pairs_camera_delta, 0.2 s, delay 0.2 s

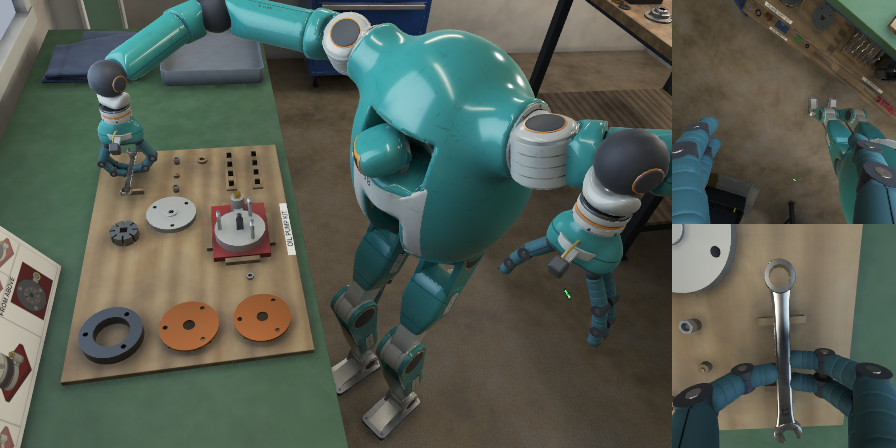R -466 -117 1195, -7 72 69, -98 8 -18, 8, tips 0 -13 128, 12 12 130, -12 12 131. L 299 102 728, -8 72 69, -66 -56 51, 126, tips 0 75 145, 12 -74 147, -12 -74 147. Base. Camera 822, 7 -72 -69

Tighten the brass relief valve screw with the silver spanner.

R: position x=+11 y=-7 z=-7 rotation rx=+0.4 ry=-3.5 rz=-2.8 grip=-8 thumb thumb_x=+0 thumb_y=+9 thumb_z=-5 index index_x=+0 index_y=-8 index_z=-4 middle middle_x=+0 middle_y=-9 middle_z=-4 | L: position x=+0 y=+0 z=+0 | base forward=+0 left=+0 turn_left=+0.0
